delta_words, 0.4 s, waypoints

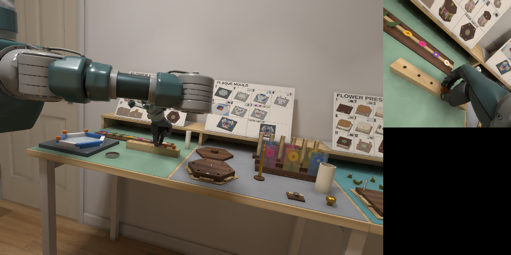R -123 283 961, 1 100 0, 28 0 96, 12, tips 15 30 125, 24 58 126, 6 57 125, -10 40 66, -21 39 60. Base. Camera 334, 2 20 98, 99 -10 0

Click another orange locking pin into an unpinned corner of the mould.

R near 1 tipaway 0 close 12t503521493i497489496m499491495r500500497l500500497 B500500500
